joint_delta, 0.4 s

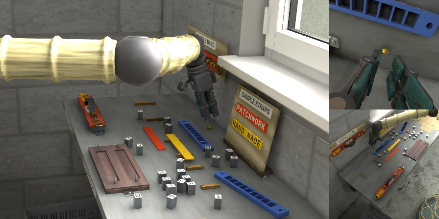R joints 93 34 81 86 -104 -74 65, 921 -140 62, 33 -5 -94, 16 99 1, 22. Torso joints 494. Camera 88 -1552 612, 41 86 -32, 91 -42 4

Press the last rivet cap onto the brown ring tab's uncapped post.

R488499505493488509488500 T505
